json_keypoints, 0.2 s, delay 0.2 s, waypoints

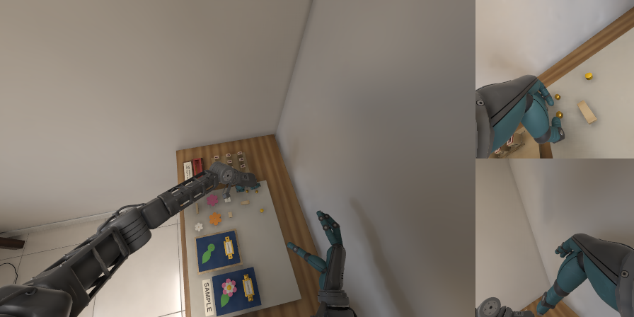R 372 -126 343, 62 68 -38, 77 -44 46, 96, tips 15 -12 123, 21 106 124, 4 106 125, -13 107 122. L 551 80 38, 0 0 -100, -49 87 0, 15, tips 17 -26 107, 17 -68 108, 6 -43 75, -10 -40 66. Base. Camera 223 21 901, 48 15 -87, 31 -95 0
{"right": {"points": [297.1, -207.4, 388.6, 327.4, -99.9, 315.8, 416.5, -151.3, 369.4], "thumb": [14.9, -12.0, 123.1], "index": [21.1, 105.6, 124.2], "middle": [3.9, 106.3, 125.3], "ring": [-12.5, 106.7, 121.6]}, "left": {"points": [551.6, 80.5, 157.6, 542.7, 95.5, 37.6, 560.0, 65.1, 37.6], "thumb": [16.9, -25.8, 106.6], "index": [17.3, -68.3, 108.1], "middle": [6.3, -43.3, 74.5], "ring": [-10.2, -40.4, 66.3]}, "base": [0.0, 0.0, 0.000]}

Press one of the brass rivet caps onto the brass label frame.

{"right": {"points": [297.1, -207.6, 389.2, 327.4, -100.1, 316.4, 416.5, -151.6, 369.9]}, "left": {"points": [551.6, 80.4, 150.6, 543.8, 93.5, 30.6, 558.9, 67.1, 30.6], "thumb": [17.9, -30.8, 106.6], "index": [18.3, -63.3, 108.1], "middle": [6.3, -43.4, 74.8], "ring": [-10.2, -40.4, 66.4]}, "base": [-0.5, -0.3, 0.000]}
